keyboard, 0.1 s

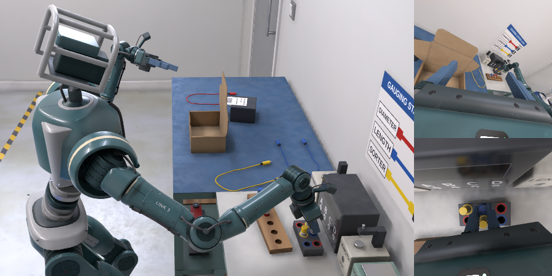R 345 945 1073, 38 92 10, 26 0 -97, 16. L -122 678 1645, 93 19 -33, -22 -42 -88, 110. Base. Camera 1003, 1 51 86, 100 -2 0

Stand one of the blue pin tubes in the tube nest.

R> f2 z13
